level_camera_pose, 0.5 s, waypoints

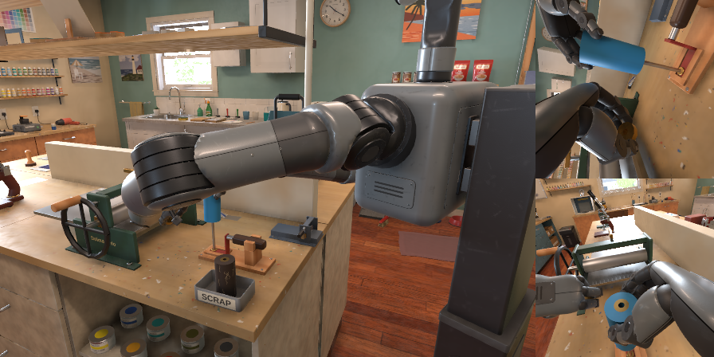R -166 322 925, -54 73 -41, -61 -1 79, 42, tips 17 15 124, 26 74 124, 6 74 125, -14 43 56. L -287 387 883, -48 79 38, -51 11 -86, 23, tips 17 -25 124, 25 -65 125, 6 -65 124, -14 -43 56. Base. Camera 529, 0 29 96, 100 1 0
R459581481446573459439499579042t500500500i500500500m500500500r500500500 L428597471452579538449511414023t500500500i500500500m500500500r500500500 B500500500

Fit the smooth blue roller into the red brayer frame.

R458597481448576460438500579027t502518497i499492499m500491497 L428597471452579538449511414008t502482495i499511497m500507498
